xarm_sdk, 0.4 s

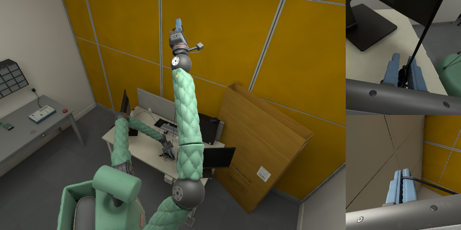R 461 430 1480, 16 84 53, 48 40 -78, 2. L 523 640 130, 36 -80 -49, -93 -37 -8, 15. Camera 199 -455 1793, 20 69 -69, 97 -25 3
right.set_servo_cartesian([460.7, 430.1, 1480.2, -55.9, -20.0, -23.6])
right.set_gripper_position(17)
left.set_servo_cartesian([523.3, 639.5, 129.6, -171.0, -60.6, -76.0])
left.set_gripper_position(115)

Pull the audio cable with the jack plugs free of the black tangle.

right.set_servo_cartesian([460.7, 415.2, 1491.6, -55.9, -20.4, -23.6])
right.set_gripper_position(0)
left.set_servo_cartesian([522.6, 639.7, 126.1, -170.9, -60.3, -76.1])
left.set_gripper_position(114)
